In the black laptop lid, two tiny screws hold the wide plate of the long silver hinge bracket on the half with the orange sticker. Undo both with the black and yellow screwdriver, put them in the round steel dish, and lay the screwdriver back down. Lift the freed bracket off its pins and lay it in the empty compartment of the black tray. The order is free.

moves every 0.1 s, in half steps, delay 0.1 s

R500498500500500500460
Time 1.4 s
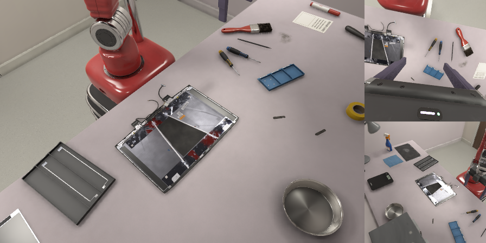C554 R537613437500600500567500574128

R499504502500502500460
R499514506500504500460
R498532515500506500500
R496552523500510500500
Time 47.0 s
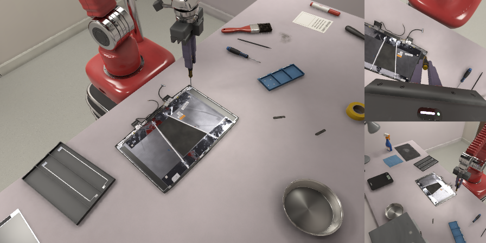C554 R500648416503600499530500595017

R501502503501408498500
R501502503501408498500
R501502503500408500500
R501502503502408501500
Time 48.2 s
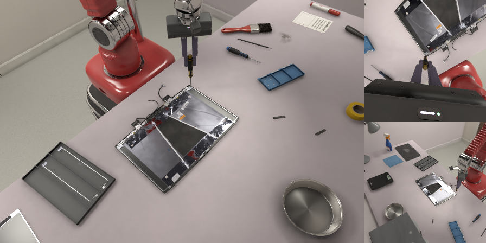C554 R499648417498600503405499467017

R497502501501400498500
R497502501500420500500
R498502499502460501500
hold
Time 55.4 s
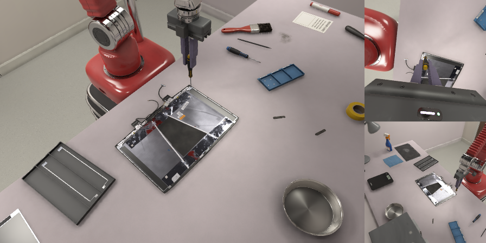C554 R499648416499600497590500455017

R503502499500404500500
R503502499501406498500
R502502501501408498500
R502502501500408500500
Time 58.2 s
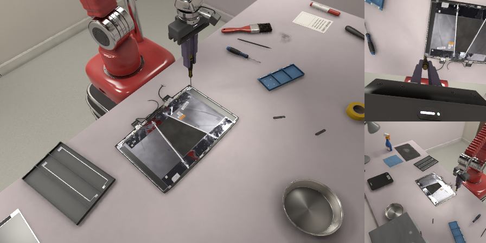C554 R499648417498600502429500430017

R499494502
R499484502500506500500
R500484500500540500500
R502490501500578500500
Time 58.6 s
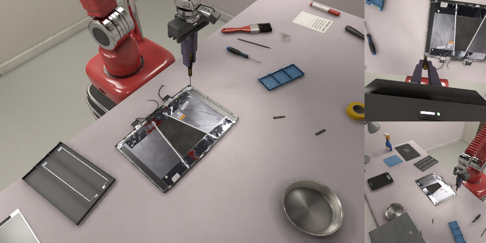C554 R499646417498600503421500439017

R502496501500596500500
R502498501498598499500
R502498501498598499500
R503496499500596500500
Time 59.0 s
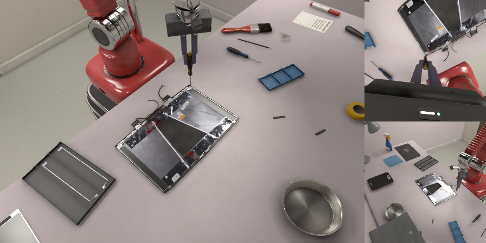C554 R499646417500600503400500507017

R503496499500596500500
R503498499499596502500
R500498500500594500500
R500498500500592500500
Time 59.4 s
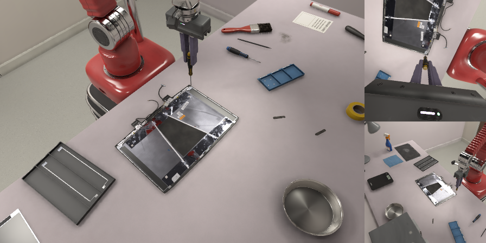C554 R500646417503600502436500577017

R500498500500592500500
R501498498500590500500
R501498498500590500500
R501498498500592500500
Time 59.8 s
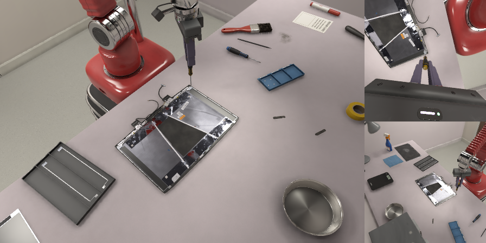C554 R500646417503600501491500600017

R499498497500592500500
R498498499500590500500
R498498499500590500500
R498496499500590500500
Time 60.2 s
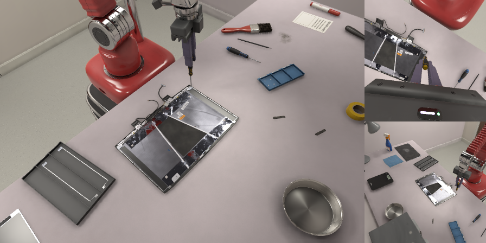C554 R500646416503600499556500583017

R500496500500592500500
R500498500500592500500
R498498499500590500500
R497498498500590500500
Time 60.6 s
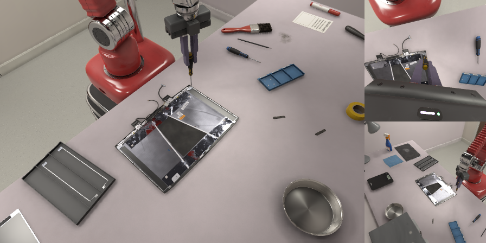C554 R500646416501600497596499529017

R498498499500590500500
R498498499500592500500
R497498501500594500500
R499498502500596500500
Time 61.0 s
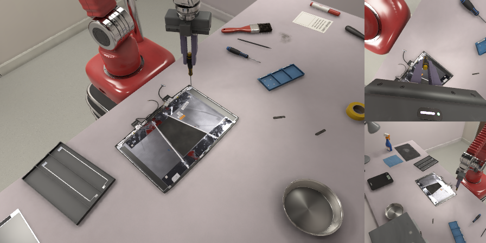C554 R499646416499600497592500461017

R499498502500596500500
R497498501500594500500
R497498501500594500500
R499500502497594501500
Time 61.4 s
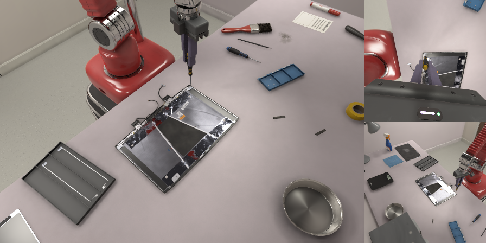C554 R499646416497600499544500410017

R501502503497596501500
R501502503500598500500
R500502500501578498500
R500504500500538500500
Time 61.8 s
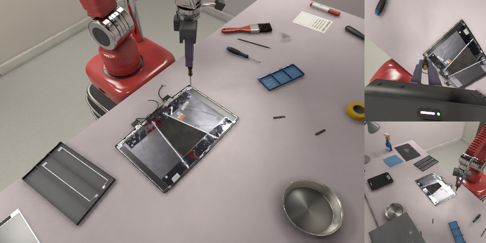C554 R499647416497600501475500403017

R499504502
R500504500
R500502500
hold
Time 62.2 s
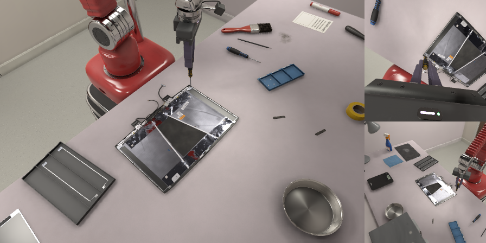C554 R499648417496600501474500404017

hold
hold
hold
R500502500
R500504500500492500500
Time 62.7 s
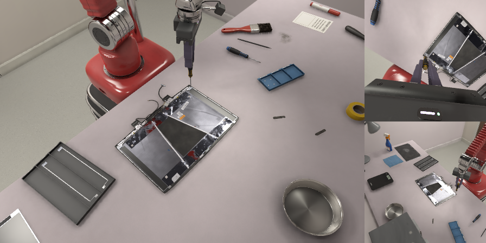C554 R499648417496600501474500404017

R499504497500458500500
R499504497500422500500
R499504497498404499500
R501502498500402500500
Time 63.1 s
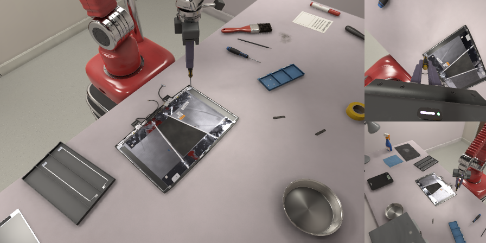C554 R499648416497600499522500402017

R501502498500404500500
R501502498500404500500
R501502498501404498500
R501502498501404498500
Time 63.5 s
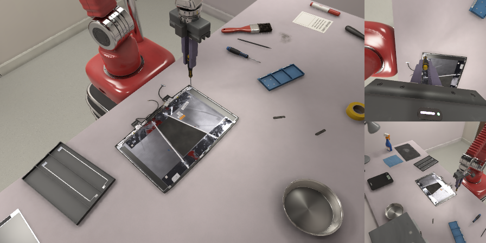C554 R499648416498600497580500440017

R501502498500404500500
R502502501498404499500
R502502501498406499500
R502502501501408498500
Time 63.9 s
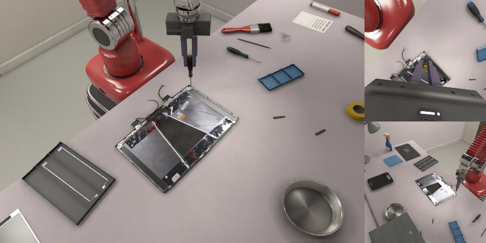C554 R500648416500600496600500507017

R503502499500408500500
R502502501500408500500
R502504501501408498500
R502504501501408498500
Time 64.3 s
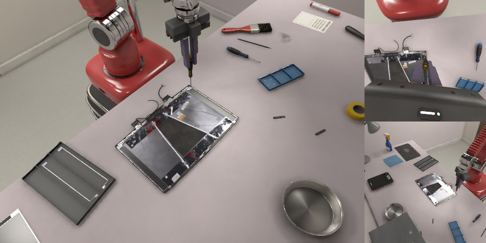C554 R500648416502600498573500568017

R502502501500408500500
R501504503500408500500
R501504503501406498500
R501504503501406498500
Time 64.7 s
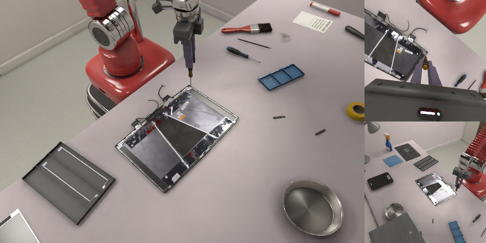C554 R500648416503600500513500599017

R501504503501408498500
R501504503501408498500
R501504503501408498500
R499504502501406498500
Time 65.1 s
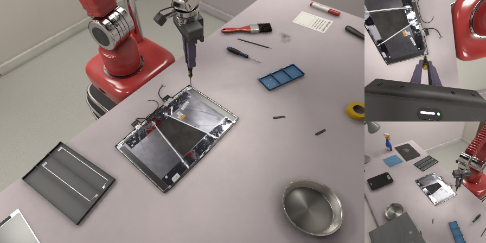C554 R500648417502600502448500585017

R499504502501406498500
R499504502500404500500
R498504503500404500500
R497504501501404498500
